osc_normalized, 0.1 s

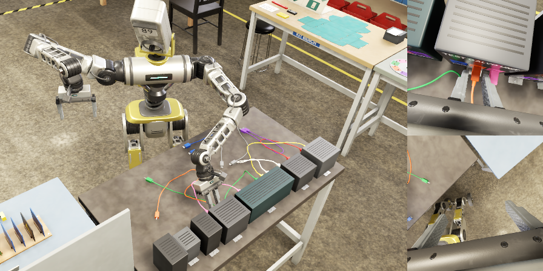R 321 -338 337, 0 0 -100, 0 -100 0, 110. L 622 155 67, 44 24 -87, 49 -87 1, 26. Base. Camera 1575 -195 1289, -73 21 -65, 22 97 8

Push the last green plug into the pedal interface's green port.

[0.000, 0.000, 0.000, 0.000, 0.000, 0.000, -1.00, -0.093, 0.046, 0.079, 0.011, -0.008, -0.072, 0.53, 0.000, 0.000, 0.000]
